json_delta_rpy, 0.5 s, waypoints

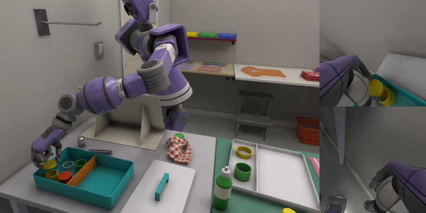R 141 -178 684, -37 15 -92, 84 -36 -40, 30, tips 15 24 124, 21 69 126, 4 69 125, -12 70 122. L 590 348 909, 0 0 -100, -97 -25 0, 24, tips 13 -20 124, 14 -73 125, 6 -45 63, -10 -43 55. Base. Camera 536 1051 1388, -44 -81 -40, -88 47 2

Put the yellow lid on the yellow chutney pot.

{"right": {"thumb": {"thumb_x": 0.0, "thumb_y": -0.3, "thumb_z": 0.0}, "index": {"index_x": 0.0, "index_y": -0.3, "index_z": 0.1}, "middle": {"middle_x": 0.0, "middle_y": -0.6, "middle_z": 0.2}, "ring": {"ring_x": 0.0, "ring_y": 0.3, "ring_z": 0.0}}, "left": {"position": {"x": -0.8, "y": -1.5, "z": -28.8}, "grip": 0.09, "thumb": {"thumb_x": 5.0, "thumb_y": -37.0, "thumb_z": -13.0}, "index": {"index_x": 6.8, "index_y": 36.8, "index_z": -14.3}, "middle": {"middle_x": 0.0, "middle_y": -0.1, "middle_z": 0.0}, "ring": {"ring_x": 0.0, "ring_y": 0.8, "ring_z": 0.6}}, "base": {"forward": -0.1, "left": 0.0, "turn_left": 0.0}}
